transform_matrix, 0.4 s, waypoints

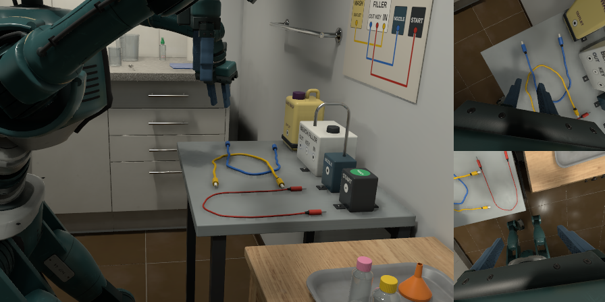R 336 -107 329, 0 0 -100, 0 -100 0, 110. L 446 341 171, 20 24 -95, 77 -64 0, 33. Base. Camera 229 -967 452, 17 94 -31, 98 -17 4
right matrix: 1.000 -0.001 0.001 0.336 -0.001 -1.000 0.003 -0.107 0.001 -0.003 -1.000 0.329; gripper: 0.110
left matrix: 0.605 0.770 0.203 0.446 0.730 -0.639 0.245 0.341 0.318 0.000 -0.948 0.171; gripper: 0.033
base: 0.000 0.000 0.000

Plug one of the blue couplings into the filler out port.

right matrix: 1.000 -0.001 0.000 0.336 -0.001 -1.000 0.002 -0.107 0.000 -0.002 -1.000 0.328
left matrix: 0.271 0.952 0.143 0.479 0.844 -0.306 0.439 0.404 0.462 0.002 -0.887 0.098
